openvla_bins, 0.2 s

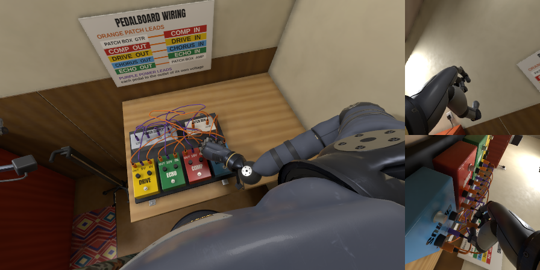R 29 19 716, -8 -61 79, -100 7 -5, 1, tips 15 35 106, 19 56 108, 6 45 63, -10 43 55, -22 42 51. L -458 -61 378, -37 -44 82, 21 82 53, 33, tips 15 -13 110, 15 -80 110, 7 -43 74, -10 -40 66, -21 -39 60. Base. Head -25 61. Camera 738, 0 -49 -87

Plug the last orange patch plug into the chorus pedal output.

126 126 129 128 128 128 0 129 122 133 126 134 134 128 129 127 128 128 128 129 128 127 128 128 128 128 128 128 90 128 128 128 128 128 128 128 128 128 128 128 128 128 128 128 128 128 128 128 128
